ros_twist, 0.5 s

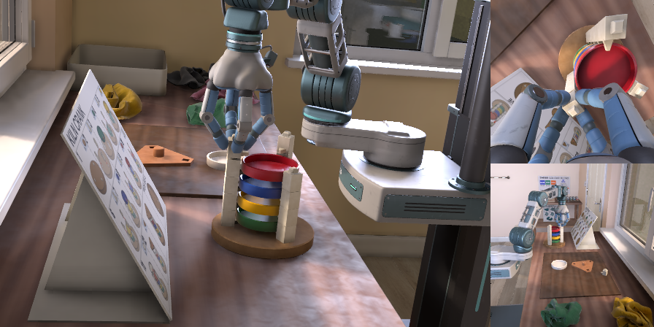R 487 342 180, 0 0 -100, -10 100 0, 19, tips 0 -17 157, 20 0 157, 0 21 157, -18 0 157. Camera 650 1476 509, -15 -94 -31, -99 13 9

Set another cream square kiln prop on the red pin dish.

twist: {linear: {x: 0.000, y: 0.000, z: -0.001}, angular: {x: 0.00, y: 0.00, z: 0.00}}
gripper: {position: 0.005}
thumb: {thumb_x: 0.000, thumb_y: -0.021, thumb_z: 0.008}
index: {index_x: 0.027, index_y: 0.000, index_z: 0.015}
middle: {middle_x: 0.002, middle_y: 0.028, middle_z: 0.015}
ring: {ring_x: -0.026, ring_y: 0.000, ring_z: 0.014}
